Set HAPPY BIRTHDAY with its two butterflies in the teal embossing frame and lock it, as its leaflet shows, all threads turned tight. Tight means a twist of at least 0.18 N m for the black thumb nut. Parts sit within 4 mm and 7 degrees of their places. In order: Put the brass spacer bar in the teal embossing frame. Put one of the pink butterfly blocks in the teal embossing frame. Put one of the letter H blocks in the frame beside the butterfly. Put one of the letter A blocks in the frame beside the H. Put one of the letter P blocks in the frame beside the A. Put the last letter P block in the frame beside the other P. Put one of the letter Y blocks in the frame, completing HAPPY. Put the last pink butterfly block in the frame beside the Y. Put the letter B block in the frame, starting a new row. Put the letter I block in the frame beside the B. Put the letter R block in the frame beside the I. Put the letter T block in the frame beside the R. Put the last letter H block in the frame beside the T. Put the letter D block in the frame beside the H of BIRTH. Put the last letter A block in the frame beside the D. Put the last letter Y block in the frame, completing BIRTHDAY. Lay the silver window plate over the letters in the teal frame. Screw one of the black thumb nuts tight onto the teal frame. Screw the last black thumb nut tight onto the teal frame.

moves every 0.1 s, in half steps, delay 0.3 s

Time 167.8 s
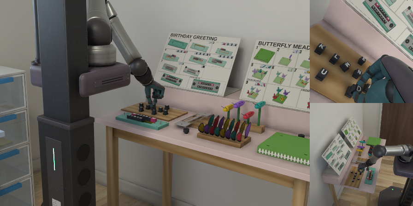C516 R497630714505600506560492580002t515534624i516558625m507545563r490542556l478542551e433509698

R471502407e495560514
R480502430503500498500
R489500458
hold
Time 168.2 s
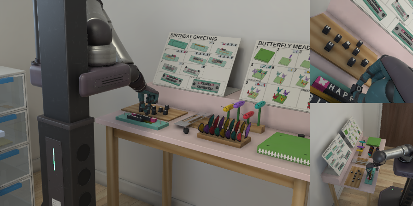C516 R490631691508599511560487579002t515534624i516558625m507545563r490543556l478542551e429519701

hold
R500500497
hold
hold
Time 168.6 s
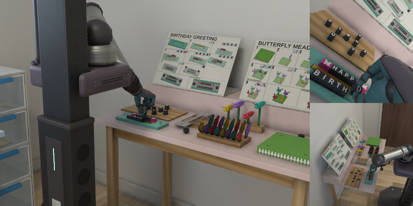C516 R488631682509599512560485579002t515534624i516558625m507545563r490543556l478542551e429526702

hold
R502510499t503511497
R503522498498500501500
R502528496
R502524496
R500518497
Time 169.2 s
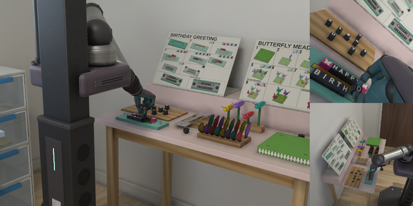C516 R488632682509599512560485579002t516534624i516558625m507545563r490543556l478542551e429526702

R498512497
R496508495
R496504495
R499504498495498504500
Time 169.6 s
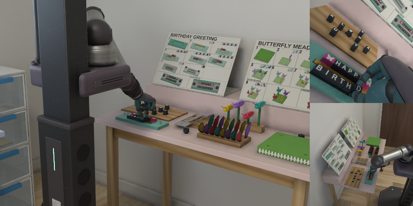C516 R488636682508599511560486579002t516534624i516558625m507545563r490543556l478542551e430530703

R500506503490498507500
R502508506486500511500
R502508506484500512500
R502504503
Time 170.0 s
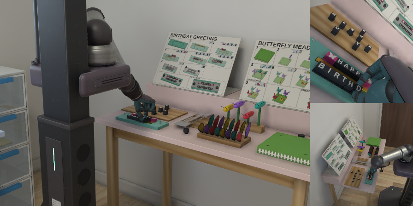C516 R487637682508599510560488579002t516534624i516558625m507545563r490543556l478542551e430531703

R503502500494500505500
hold
hold
hold
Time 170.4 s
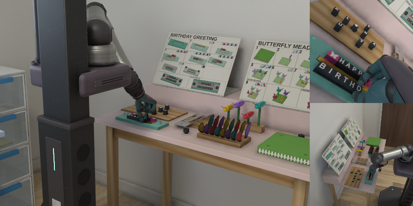C516 R487638683502600503560497580002t516534624i516558625m507545563r490543556l478542551e432525703

R499502498t500506498i500495498
Rt499500500i500500501
R496502498t500498500i500502500
R496498495t501496500i500504500
R496492495e489496498
R499484496
R500472497t499500500m500500502r500498503l500499501
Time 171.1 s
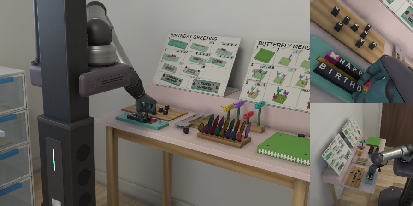C516 R487638683501600502560498580004t516533624i516560626m507545563r490543556l478542551e433524702

R503464500t499500500i499501500m500499507r500498506l501498505
R511462512m500499505r500499505l500499504
R523466528m500498505r500500503l500499503
R543476555m500499504r500500502l500500502e520450487
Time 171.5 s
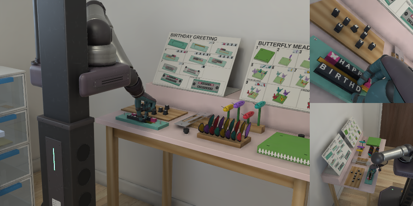C516 R487636682501600502560498580009t516530624i516563626m507545563r490542556l478541551e432523702

R563486578498502501500r500500502e532454489
R575494594r500500502l501500502e541462492
R580496600m499501502r500500502e548468494
R580496600500502500500r500500502l500500502e551476495
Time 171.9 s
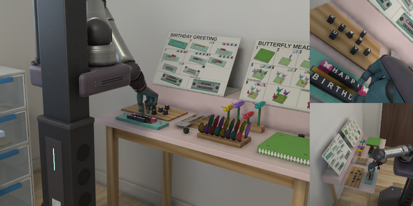C516 R490631687501600502560498580008t516530624i515564626m507542570r490541562l478540556e433514700

R579496599m500501502r500500502l500500502e554482495
R565496581500502500500e546488495
R550496560
R528496534
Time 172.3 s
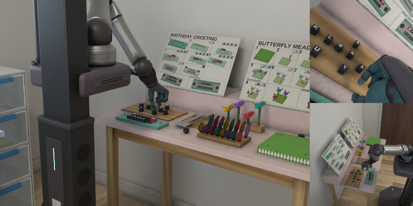C516 R503630703500600501561499579008t516530624i515564626m506543573r490541565l478539558e441508699

hold
hold
hold
hold
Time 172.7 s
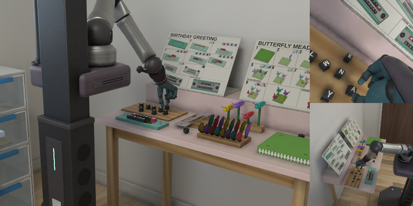C516 R512630715500600500562500579009t516530624i515564626m507544574r490541566l478539560e448506698

R500514497
R502528496500502500500
R502538496
R502534496t499504500i500494500
R500526497
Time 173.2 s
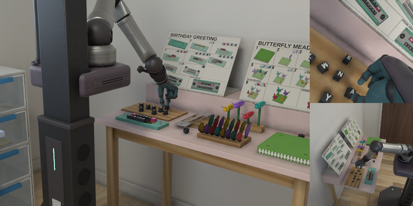C516 R512630715500600501562499579009t516530624i515564626m507544574r490541566l478539560e448507698

R499518496t500504500i501493500
Rt500499500
Rt501504499i501494498m500500499
Rt501509497i502491496m500500497r500500497l501500498
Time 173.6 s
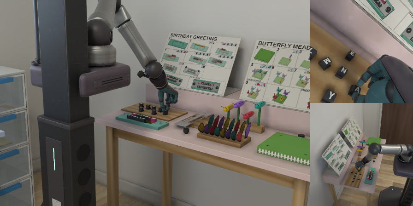C516 R512636715500600500562500578004t515533624i515560626m507544574r490541566l478539560e449513700

Rt501513496i502490496
Rm500500497r500500497l501500497
Rm500500497r500500497
R500496497i501489496m500500497l501500498
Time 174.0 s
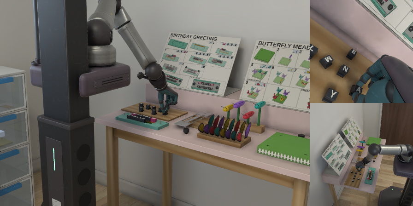C516 R512638715500600500562499578003t515532624i516557625m507544573r490541565l478539559e449514701

R500488497m500500497r500500497l500500498
R502478499
R502466499t502511497m500500497r500501497l500500498
R496460491502500499500e486470491
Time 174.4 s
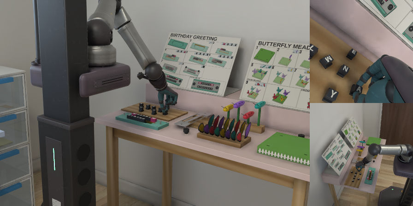C516 R512638715500600500562499578002t515533624i516557625m507544569r490541561l479539556e449514701

R485462474503500498500m500500497r500501498l500501498
R466474448505500496500
R451488417506500495500
R437500395510498493500m500501498r500501499l500501499e448538511
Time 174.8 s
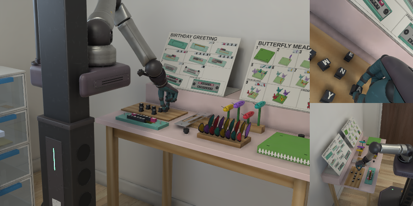C516 R512634715501600500563499578002t515533624i516557625m507544566r490541559l479540554e448510699

R431504384511498492500e446558515
R433504383511498492500e455570516
R436504388510498493500e465574516
R444504402508498494500e478572514
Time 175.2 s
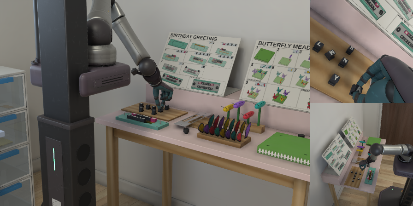C516 R505630704503600504562495578002t515533624i516557625m507544564r490542557l478541552e441510700

R457504425506498495500e487564510
R472502449
hold
hold
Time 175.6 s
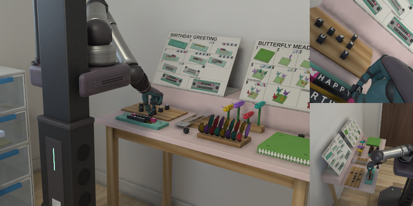C516 R495631686508599510561488578003t515533624i516557625m507545562r490542557l478541551e434522702

hold
hold
R500512497
R502522496
